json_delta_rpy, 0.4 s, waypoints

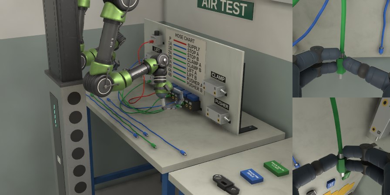R 342 -262 1001, 52 -31 -80, 86 18 48, 8, tips 0 -14 129, 12 10 130, -12 12 130. L 297 423 1011, 27 35 -90, -92 36 -14, 4, tips 0 10 127, 12 -10 131, -12 -11 132. Base. Camera -695 -1898 1776, 44 83 -35, 88 -47 -1

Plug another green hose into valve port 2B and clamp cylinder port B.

{"right": {"position": {"x": 11.3, "y": 3.3, "z": 42.3}, "rotation": {"roll": -0.9, "pitch": -0.8, "yaw": 13.9}, "grip": 0.00, "thumb": {"thumb_x": 0.0, "thumb_y": 3.0, "thumb_z": -1.4}, "index": {"index_x": 0.0, "index_y": -2.1, "index_z": -1.2}, "middle": {"middle_x": 0.0, "middle_y": -3.1, "middle_z": -1.3}}, "left": {"position": {"x": 17.6, "y": -54.5, "z": 66.8}, "rotation": {"roll": -0.5, "pitch": -5.0, "yaw": -12.3}, "grip": 0.00, "thumb": {"thumb_x": 0.0, "thumb_y": -11.0, "thumb_z": -7.0}, "index": {"index_x": 0.0, "index_y": 11.0, "index_z": -7.0}, "middle": {"middle_x": 0.0, "middle_y": 13.0, "middle_z": -8.0}}, "base": {"forward": 0.1, "left": 0.0, "turn_left": 0.0}}
